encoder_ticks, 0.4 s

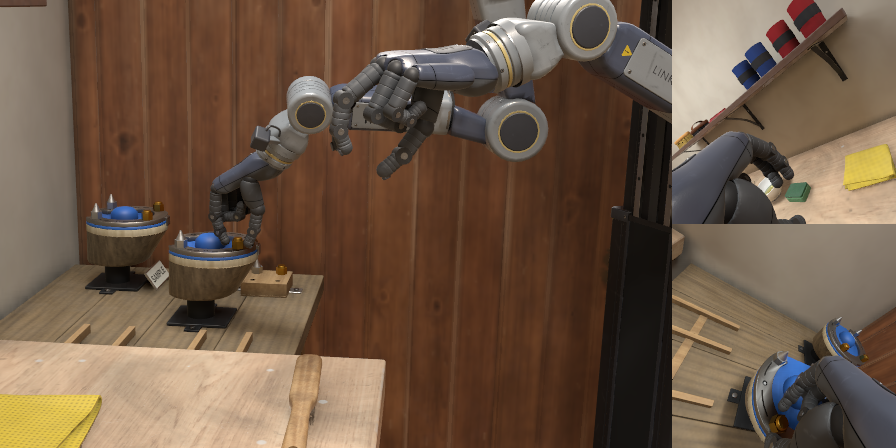R joints 8 -5 11 97 -18 -60 33, 405 -367 145, -1 0 -100, 68 -73 -1, 13, tips 15 27 124, 15 67 125, 6 44 70, -10 40 63, -22 40 57. L joints -13 -13 10 129 5 -49 -1, 452 169 361, 50 -7 -87, -86 7 -50, 36, tips 15 -21 125, 24 -72 125, 6 -72 125, -10 -40 66, -21 -39 59. Torso joints 819. Base. Camera 847 976 501, -40 -89 -23, -91 41 2
2139,1988,2170,3155,1841,1361,2426,13,15,27,124,15,67,125,6,44,70,-10,40,63,-22,40,57,1899,1895,2167,3521,2109,1488,2041,36,15,-21,125,24,-72,125,6,-72,125,-10,-40,66,-21,-39,59,819,0,0,2048

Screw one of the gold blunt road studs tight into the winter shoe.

2181,2001,2305,3139,2253,1382,1731,13,15,27,124,15,67,125,6,44,73,-10,40,66,-22,40,58,1899,1896,2167,3521,2108,1488,2041,36,15,-21,125,24,-72,125,6,-72,125,-10,-40,65,-21,-39,59,819,0,0,2048
